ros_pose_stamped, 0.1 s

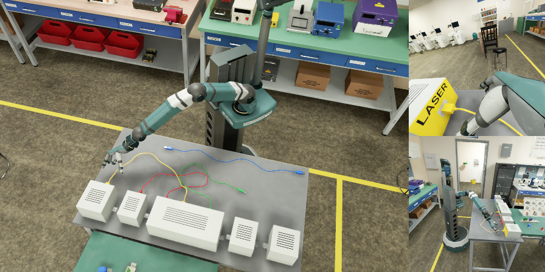R 56 -819 931, 55 -55 -63, -79 -58 -19, 71, tips 15 -12 123, 15 105 124, 6 44 74. Base. Camera 1067 -870 2369, -53 31 -79, 51 86 0
pose: {position: {x: 0.0563, y: -0.8194, z: 0.9309}, orientation: {x: 0.786, y: -0.444, z: 0.415, w: 0.115}}
gripper: {position: 0.0714}
thumb: {thumb_x: 0.0149, thumb_y: -0.0118, thumb_z: 0.1231}
index: {index_x: 0.0151, index_y: 0.1054, index_z: 0.1238}
middle: {middle_x: 0.0063, middle_y: 0.0438, middle_z: 0.0740}
base: {forward: 0.0000, left: 0.0000, turn_left: 0.000}

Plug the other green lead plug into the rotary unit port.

pose: {position: {x: 0.0690, y: -0.8027, z: 0.9346}, orientation: {x: 0.797, y: -0.426, z: 0.411, w: 0.118}}
gripper: {position: 0.0623}
thumb: {thumb_x: 0.0149, thumb_y: -0.0018, thumb_z: 0.1241}
index: {index_x: 0.0150, index_y: 0.0994, index_z: 0.1248}
middle: {middle_x: 0.0063, middle_y: 0.0435, middle_z: 0.0736}
